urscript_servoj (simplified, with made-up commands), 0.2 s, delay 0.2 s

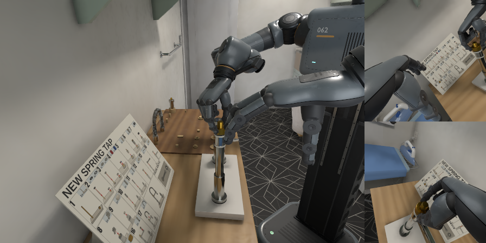R joints 53 47 -53 110 41 -73 73, 619 -45 292, 0 24 -97, 100 0 0, 13, tips 17 26 124, 25 66 125, 6 45 63, -14 43 57. L joints 58 50 -28 77 91 -67 -29, 717 189 387, 15 -21 -97, -55 79 -26, 96, tips 17 13 122, 29 -106 123, 6 -107 125, -18 -107 121. Torso joints 778. Base. Camera 983 374 570, -46 -78 -42, -85 53 -6
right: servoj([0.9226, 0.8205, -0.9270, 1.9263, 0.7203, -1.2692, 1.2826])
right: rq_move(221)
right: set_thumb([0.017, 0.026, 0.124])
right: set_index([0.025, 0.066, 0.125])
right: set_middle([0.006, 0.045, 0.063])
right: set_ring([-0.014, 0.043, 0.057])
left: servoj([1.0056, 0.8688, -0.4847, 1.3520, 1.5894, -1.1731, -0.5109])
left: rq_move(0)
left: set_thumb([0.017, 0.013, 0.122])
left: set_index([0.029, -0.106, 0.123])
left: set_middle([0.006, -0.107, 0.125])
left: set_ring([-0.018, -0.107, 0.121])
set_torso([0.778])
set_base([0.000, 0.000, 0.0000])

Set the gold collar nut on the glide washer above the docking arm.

right: servoj([0.9447, 0.7421, -0.9765, 1.9263, 0.5607, -1.4928, 1.6172])
right: rq_move(255)
right: set_thumb([0.022, 0.051, 0.115])
right: set_index([0.023, 0.041, 0.115])
right: set_ring([-0.013, 0.043, 0.057])
left: servoj([1.0065, 0.8681, -0.4850, 1.3498, 1.5896, -1.1734, -0.5118])
set_base([0.000, 0.000, 0.0001])
